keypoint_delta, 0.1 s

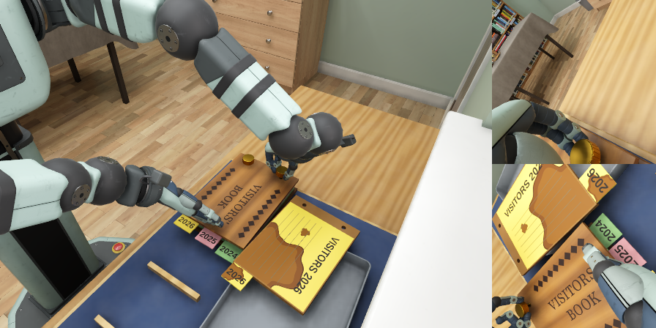R -56 450 435, 71 4 70, 21 94 -27, 25, tips 46 87 62, 22 121 81, 4 128 86, -14 119 86. L 82 521 536, -1 100 1, 55 1 -83, 18, tips 13 -24 104, 19 -56 105, 5 -54 105, -9 -35 47. Base. Camera 595, 0 68 73, 100 -1 0

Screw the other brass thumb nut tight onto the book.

R500504500498495502500504500t500500500i500501499m496506492r499503496 L500502499491500513508500488t502485495i500509498m500506497r500500500 B500500500
